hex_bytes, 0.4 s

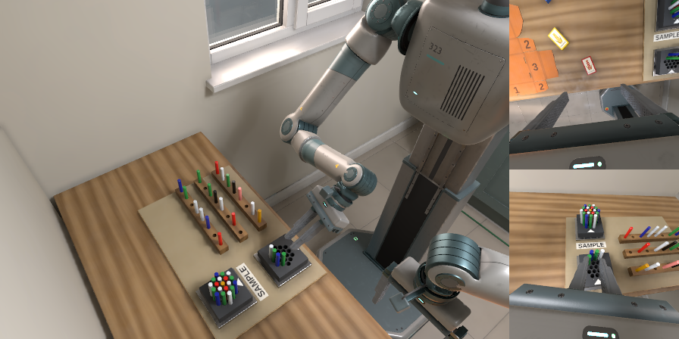R 103 908 572, -63 73 -25, -36 0 93, 26. L 305 777 289, 0 100 0, -58 0 81, 128. Base. Camera 1049, 0 73 68, 100 1 0

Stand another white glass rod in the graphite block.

873B318888064A07CCCC8803803800800800800000800800800
